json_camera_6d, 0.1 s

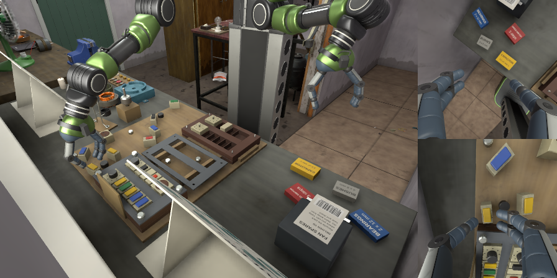R -353 59 761, 3 81 59, 57 -50 66, 31, tips 0 -25 145, 12 24 147, -12 23 147. L 345 -101 705, 15 94 32, -96 6 29, 80, tips 0 49 146, 12 -48 147, -12 -48 147. Base. Camera 558, -3 -81 -59
{"right": {"position": [-0.353, 0.059, 0.761], "rotation": [-0.824, -0.314, 0.472, 0.566, -0.498, 0.657], "gripper": 0.031, "thumb": [0.000, -0.025, 0.145], "index": [0.012, 0.024, 0.147], "middle": [-0.012, 0.023, 0.147]}, "left": {"position": [0.345, -0.101, 0.705], "rotation": [-0.251, 0.349, -0.903, -0.956, 0.055, 0.287], "gripper": 0.080, "thumb": [0.000, 0.049, 0.146], "index": [0.012, -0.048, 0.147], "middle": [-0.012, -0.048, 0.147]}, "base": [0.000, 0.000, 0.000]}

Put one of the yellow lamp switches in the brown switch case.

{"right": {"position": [-0.353, 0.074, 0.770], "rotation": [-0.829, -0.309, 0.466, 0.559, -0.502, 0.661], "gripper": 0.031, "thumb": [0.000, -0.024, 0.145], "index": [0.012, 0.024, 0.146], "middle": [-0.012, 0.023, 0.147]}, "left": {"position": [0.346, -0.101, 0.705], "rotation": [-0.250, 0.348, -0.903, -0.957, 0.055, 0.286], "gripper": 0.080, "thumb": [0.000, 0.048, 0.146], "index": [0.012, -0.048, 0.147], "middle": [-0.012, -0.048, 0.147]}, "base": [0.000, 0.000, 0.000]}
